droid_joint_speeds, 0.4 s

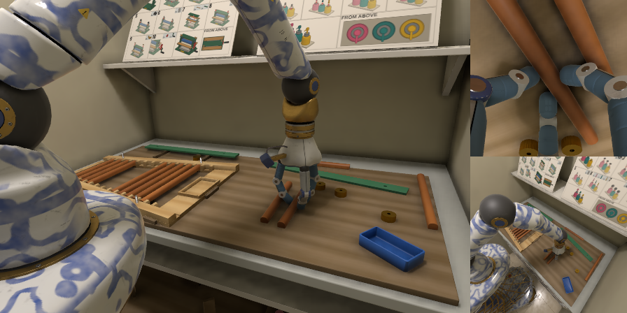R joints 33 44 4 99 -5 37 -56, 479 -242 827, 0 0 -100, 87 49 0, 21, tips 0 -18 146, 17 10 146, -16 8 146. Torso joints 539. Base. Camera -128 -398 1147, 84 43 -32, 44 -90 -5

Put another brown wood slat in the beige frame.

[-0.22, -0.33, 0.01, 0.26, 0.02, 0.07, 0.23, 0.87, 0.000, 0.000, 0.000, -0.003, -0.001, -0.003, -0.001, 0.003, -0.001, 0.000, 0.000, 0.000, 0.000]
